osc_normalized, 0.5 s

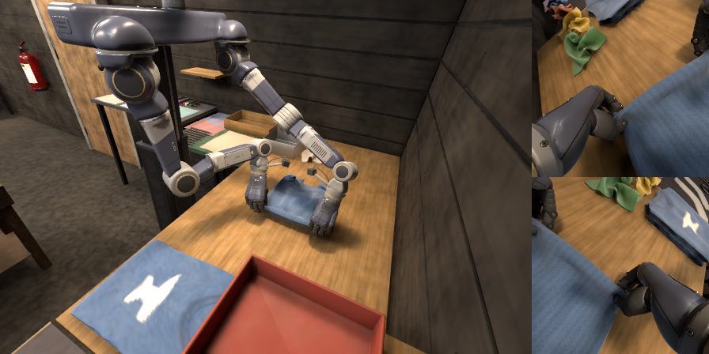R 324 50 839, 10 28 -95, 16 -95 -27, 2, tips 18 43 122, 21 61 126, 3 58 125, -13 55 122, -27 56 109. L 534 49 838, -11 27 -96, 9 96 26, 3, tips 17 -41 122, 20 -60 125, 4 -59 125, -13 -54 122, -28 -56 109. Base. Camera 634 -614 1469, -35 75 -55, 89 45 5

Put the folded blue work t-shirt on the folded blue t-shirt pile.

[0.004, 0.027, 0.288, 0.051, 0.010, 0.002, 1.00, 0.000, 0.012, -0.003, 0.001, -0.009, 0.002, -0.003, -0.014, 0.000, -0.003, -0.009, -0.001, -0.001, -0.006, 0.000, -0.004, 0.030, 0.293, 0.059, -0.003, -0.004, 1.00, 0.000, 0.000, 0.000, 0.000, 0.000, 0.000, 0.000, 0.000, 0.000, 0.000, 0.000, 0.000, 0.000, 0.000, 0.000, 0.000, 0.000, 0.000]
